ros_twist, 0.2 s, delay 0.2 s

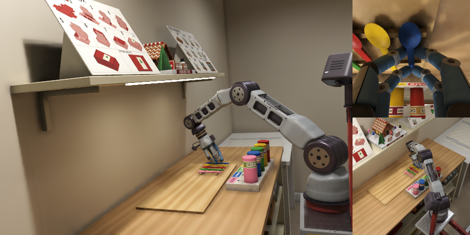R 812 -315 36, -49 0 -87, 1 -100 0, 10, tips 18 -14 147, 18 13 147, -18 7 147, -18 -7 147. Base. Camera 376 1289 467, 37 -92 -11, -93 -37 -9

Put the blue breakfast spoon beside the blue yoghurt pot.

twist: {linear: {x: -0.005, y: 0.005, z: 0.027}, angular: {x: 0.05, y: -0.02, z: 0.04}}
gripper: {position: 0.000}
thumb: {thumb_x: 0.000, thumb_y: 0.000, thumb_z: 0.000}
index: {index_x: 0.000, index_y: -0.009, index_z: -0.004}
middle: {middle_x: 0.000, middle_y: -0.011, middle_z: -0.003}
ring: {ring_x: 0.000, ring_y: 0.008, ring_z: -0.003}
cmd_vel: {linear: {x: 0.000, y: 0.000}, angular: {z: 0.00}}
